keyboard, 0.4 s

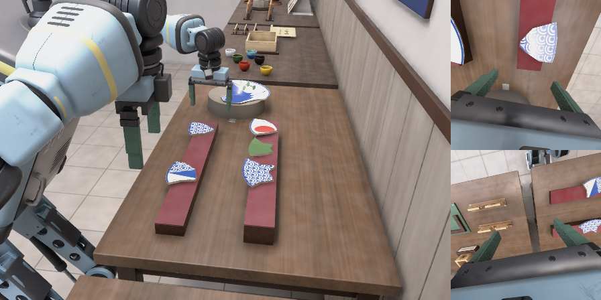R -124 316 588, 0 100 0, 7 0 100, 110. L -40 524 1248, 1 100 4, -97 0 25, 110. Base. Camera 625, 1 49 87, 100 -2 0

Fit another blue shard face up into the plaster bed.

L> a15 f18 s50 k1 q14
